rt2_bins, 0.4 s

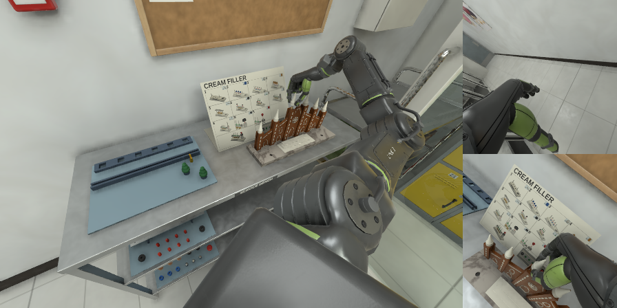R 259 -713 220, 4 15 -99, 98 -18 1, 6, tips 16 32 124, 15 61 125, 6 45 63, -10 43 56, -22 42 51. L 268 482 256, 1 1 -100, -85 -53 -1, 96, tips 15 12 123, 21 -106 124, 4 -106 125, -13 -107 122, -28 -104 102. Base. Head -52 46. Camera 69 -64 565, 43 -55 -72, -79 -61 0

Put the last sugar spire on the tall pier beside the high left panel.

0 127 128 125 128 128 128 255 128 128 128 128 128 128 128 128 128 128 128 128 128 128 128 128 128 128 128 128 128 0 128 128 128 128 128 128 128 128 128 128 128 128 128 128 128 128 128 128 128 128
